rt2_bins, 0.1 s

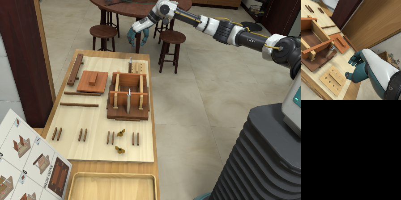R 431 -702 190, 5 -8 -100, 100 0 5, 30, tips 15 24 124, 21 70 125, 4 69 125, -12 70 122, -28 72 109. Base. Camera 776 415 777, -29 -72 -63, -95 30 10

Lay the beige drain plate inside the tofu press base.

0 125 123 122 133 129 116 175 128 128 128 128 128 128 128 128 128 128 128 128 128 128 128 128 128 128
